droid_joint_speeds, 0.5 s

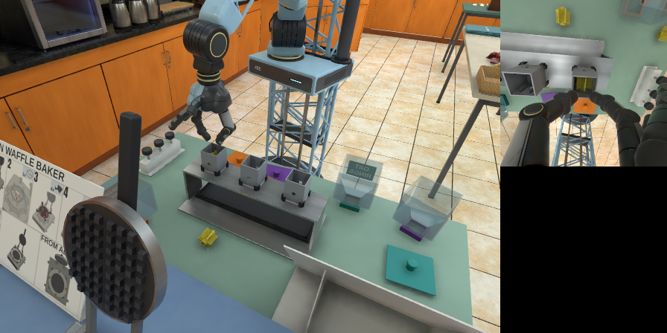R joints -43 34 -31 106 19 49 76, 650 202 265, -5 -6 -100, 30 -95 4, 19, tips 0 -22 175, 30 124 157, 0 20 178, -30 123 158. Torso joints 516. Camera 1123 800 732, -58 -54 -61, -69 72 2

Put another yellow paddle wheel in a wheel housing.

[0.39, -0.08, 0.23, 0.09, -0.04, -0.36, -0.90, 0.93, 0.000, 0.008, 0.002, 0.000, 0.003, 0.000, 0.000, -0.007, 0.000, 0.000, 0.000, -0.002, 0.000]
